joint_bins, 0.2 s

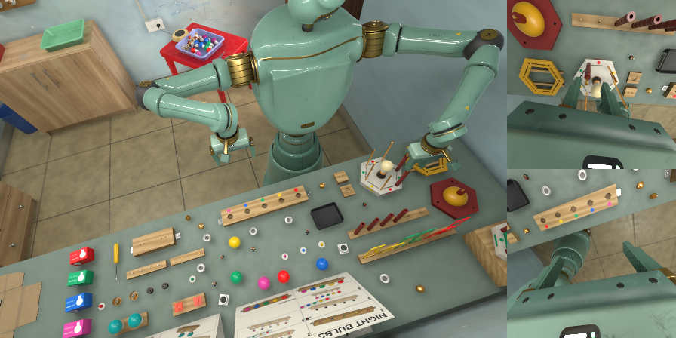R joints 131 76 -110 132 -114 117 -164, 338 -320 309, -1 0 -100, 0 -100 0, 110. L joints 115 53 -117 105 124 -90 72, 470 284 207, -1 0 -100, -7 -100 0, 36. Torso joints 337. Base. Camera 836 -270 1042, -51 0 -86, 19 97 -11

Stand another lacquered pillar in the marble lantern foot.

128 128 128 128 128 128 128 255 114 99 135 88 133 132 116 83 128 128 128 128
